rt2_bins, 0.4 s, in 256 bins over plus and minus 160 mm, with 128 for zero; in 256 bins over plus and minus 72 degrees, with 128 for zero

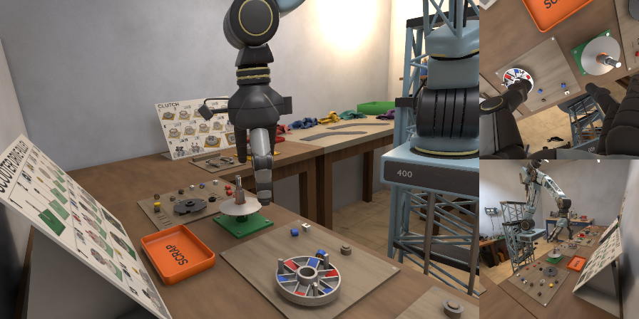R 581 -179 140, 0 0 -100, -66 -75 0, 104, tips 0 -66 176, 30 124 157, 0 62 178, -30 125 157. Base. Camera 950 187 321, -64 -73 -26, -73 67 -9

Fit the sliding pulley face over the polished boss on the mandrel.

0 141 165 122 128 128 128 57 128 128 128 128 128 128 128 130 128 128 128 128 128 128 128
